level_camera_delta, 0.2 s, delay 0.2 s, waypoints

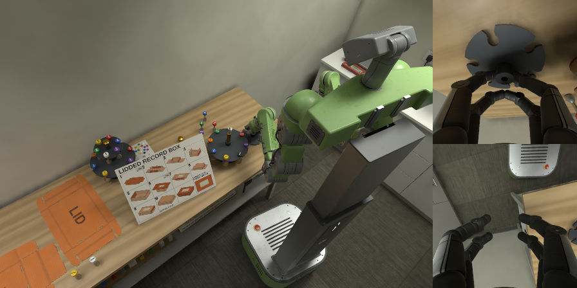R 594 1177 1138, 0 100 0, -90 0 -44, 46, tips 18 -31 146, 18 31 147, -18 31 147, -18 -31 147. L 256 1287 1104, -14 91 38, -94 0 -35, 21, tips 18 18 146, 18 -19 146, -18 -5 140, -18 5 140. Base. Camera 1324, 3 79 61, 100 -4 0

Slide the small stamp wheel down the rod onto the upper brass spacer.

R500500500500500500501t500500501i500499500m500499500r500501500 L500469499500500500486t500470484i500543475m500527484r500473484 B500500500
